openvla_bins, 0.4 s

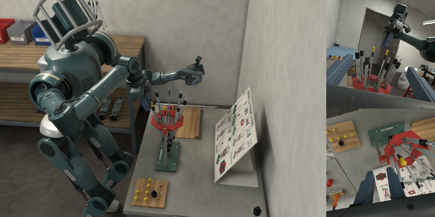R -63 -14 1350, 30 70 64, 10 -69 71, 24. L 94 -131 1575, -42 33 -84, -90 -25 36, 100. Base. Camera 1149, -2 -82 -58

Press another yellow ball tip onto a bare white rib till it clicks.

117 206 125 118 127 133 56 128 128 128 128 128 128 232 128 128 128
